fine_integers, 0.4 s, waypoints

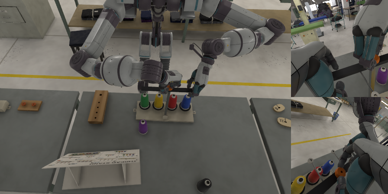R 575 73 1083, -4 5 -100, -50 86 7, 10, tips 19 37 134, 31 79 136, 8 56 87. L 572 177 1062, 13 -35 -93, -99 -2 -13, 21, tips 24 -29 134, 25 -87 135, 9 -54 93. Base. Camera 1183 -31 1850, -58 -2 -81, -5 100 0
57488,7336,108261,8095,-30082,-953,1018,1906,3685,13356,3137,7902,13618,848,5586,8651,57187,17748,106202,20742,-20889,5161,2104,2409,-2901,13354,2517,-8661,13493,855,-5428,9326,0,0,0

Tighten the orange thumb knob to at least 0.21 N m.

57495,7320,108231,8088,-30093,-955,1317,2451,3366,13225,2647,8223,13498,852,5587,8579,57193,17739,106204,20742,-20890,5161,2114,2411,-2893,13354,2515,-8676,13499,780,-5427,9283,0,-5,1
